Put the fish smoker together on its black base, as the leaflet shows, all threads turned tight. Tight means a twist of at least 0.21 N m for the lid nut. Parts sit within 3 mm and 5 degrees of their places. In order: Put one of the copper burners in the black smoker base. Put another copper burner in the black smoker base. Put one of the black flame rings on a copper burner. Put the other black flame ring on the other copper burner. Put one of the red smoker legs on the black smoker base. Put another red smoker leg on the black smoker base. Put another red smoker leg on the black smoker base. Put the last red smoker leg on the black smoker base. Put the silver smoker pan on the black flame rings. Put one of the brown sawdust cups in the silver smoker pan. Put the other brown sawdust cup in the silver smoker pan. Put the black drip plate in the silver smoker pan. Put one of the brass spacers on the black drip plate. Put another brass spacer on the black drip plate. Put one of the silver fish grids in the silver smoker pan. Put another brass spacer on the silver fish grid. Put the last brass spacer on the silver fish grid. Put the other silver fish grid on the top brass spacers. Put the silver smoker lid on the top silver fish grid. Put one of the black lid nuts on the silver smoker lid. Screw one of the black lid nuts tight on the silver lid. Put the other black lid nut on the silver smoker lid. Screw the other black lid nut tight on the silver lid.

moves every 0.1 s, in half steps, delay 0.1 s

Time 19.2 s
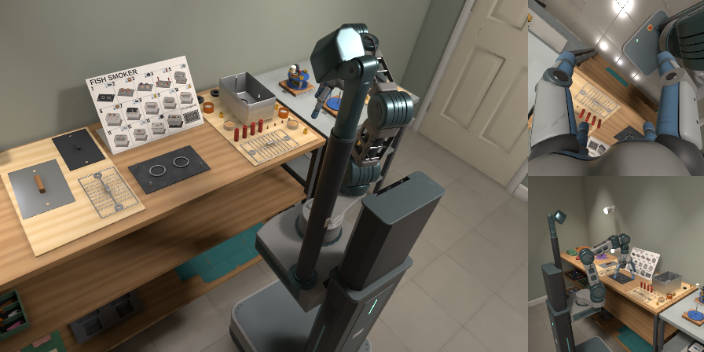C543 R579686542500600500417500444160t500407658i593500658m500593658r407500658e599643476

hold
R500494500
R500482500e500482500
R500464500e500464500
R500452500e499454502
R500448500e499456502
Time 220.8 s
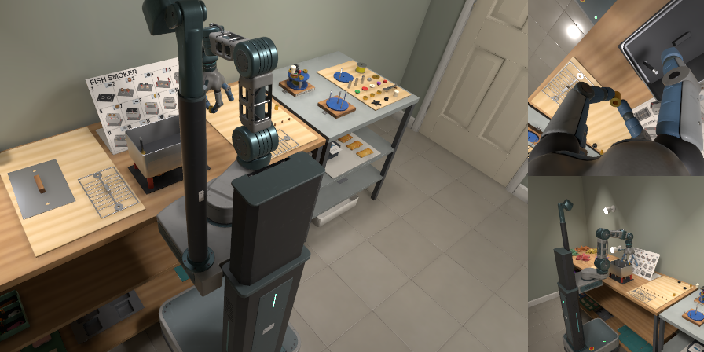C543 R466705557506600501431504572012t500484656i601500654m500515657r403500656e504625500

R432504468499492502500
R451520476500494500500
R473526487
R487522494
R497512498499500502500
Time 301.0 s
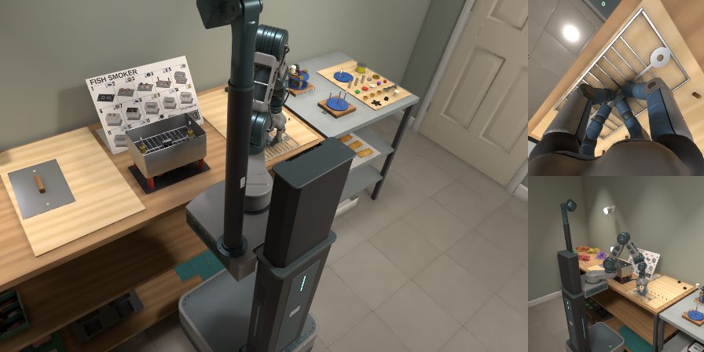C543 R530758581500600499440501580006t500488657i525500656m500513657r476500656e517633543

R500488500
R500480500
R500472500
R498476499
R500484500
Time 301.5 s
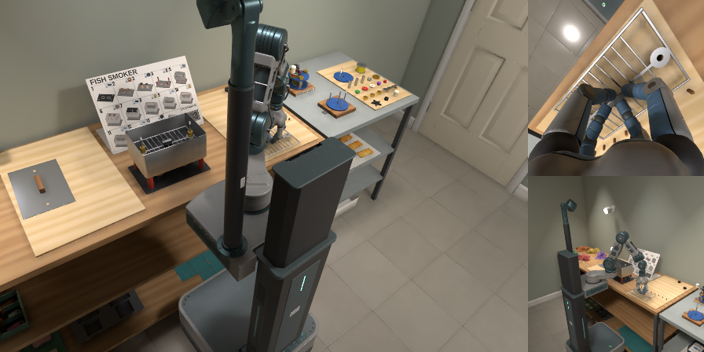C543 R530754581500600500440501580006t500488657i525500656m500513657r476500656e515631540

R500492500
hold
hold
hold
R494492498
R486482495
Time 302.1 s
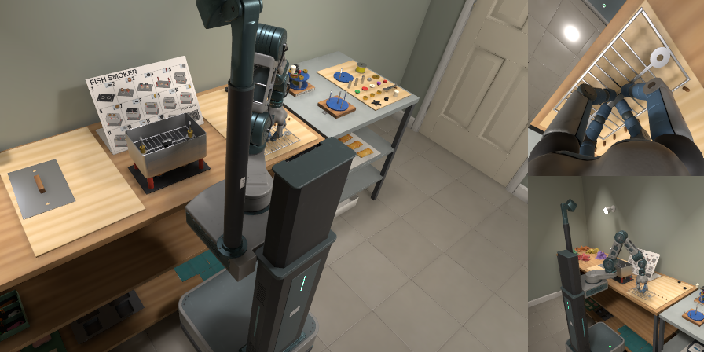C543 R530752580500600499440501580006t500488657i525500656m500513657r476500656e515630538

R472468487
R463454482
R451442478
R446436475
R442432474
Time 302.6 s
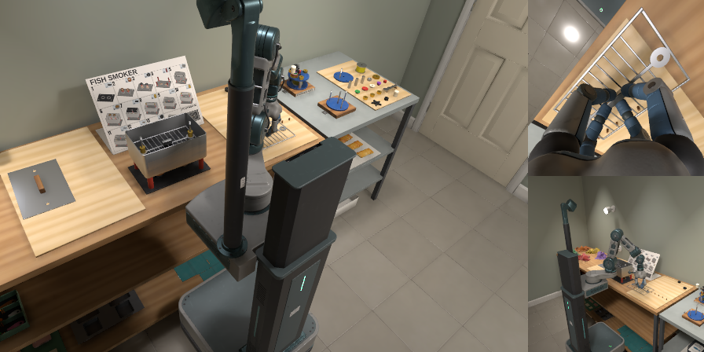C543 R522742577500600500440500580006t500488657i525500656m500513657r476500656e508626528

R442430474
R442432474
R443432472
R445432474
R442432474e469504442
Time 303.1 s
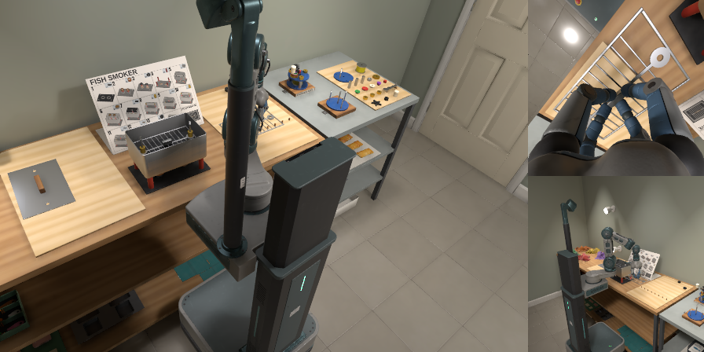C543 R507724570501600500440500580006t500488657i525500656m500513657r476500656e497624507

R436440472e470506447
R430448470499502502500
R427456468
R424462465
R419476465
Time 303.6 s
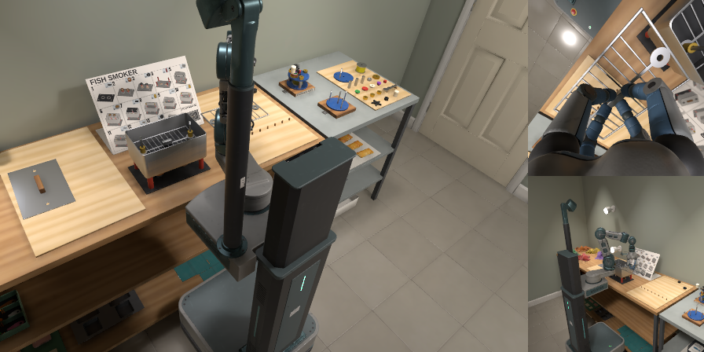C543 R490709562500600500441500581006t500488657i525500656m500513657r476500656e490626492

R418490463
R416498462
R414500461
R414500461
R416500462
